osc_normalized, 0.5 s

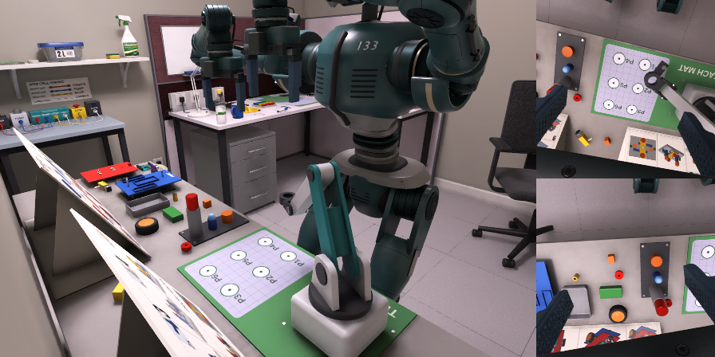R 314 -237 297, 0 0 -100, -16 99 0, 110. L 354 -1 354, 0 0 -100, 0 100 0, 110. Base. Camera 813 510 452, -60 -70 -38, -75 66 -3

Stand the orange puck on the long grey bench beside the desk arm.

[0.000, 0.000, 0.000, 0.000, 0.000, 0.000, -1.00, 0.000, 0.000, 0.000, 0.000, 0.000, 0.000, -1.00, 0.052, -0.042, -0.003]
